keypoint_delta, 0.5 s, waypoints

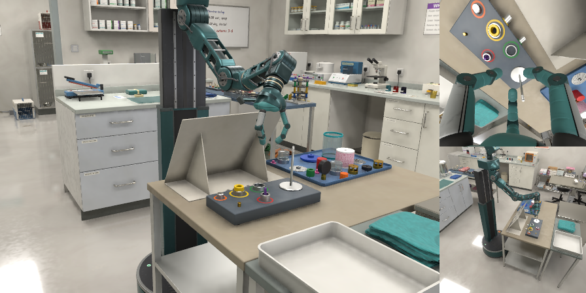R 157 297 1204, -1 100 0, 61 0 79, 44, tips 0 -30 152, 26 15 152, -26 15 153. Base. Camera 508, 0 26 97, 100 -1 0

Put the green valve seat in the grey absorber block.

R641537633526500493478499507t500500500i500500500m500500500 B500500500
